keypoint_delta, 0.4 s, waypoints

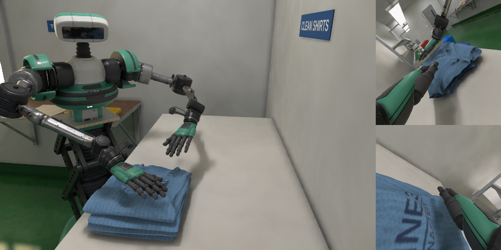R -141 518 783, 30 93 -21, 77 -36 -53, 30, tips 57 104 74, 27 143 97, 4 153 102, -18 145 98, -39 123 85. L -34 491 1062, -9 97 -22, 36 24 90, 28, tips 55 -104 74, 26 -141 100, 5 -153 102, -17 -144 97, -40 -123 85. Base. Camera 589, 0 32 95, 100 0 0

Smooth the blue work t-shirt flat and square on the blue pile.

R454473505494501504488508507t498501500i500500501m500500500r500501499l499499500 L452475482502500506495499499t500500500i501497496m500500500l500500500 B500500500
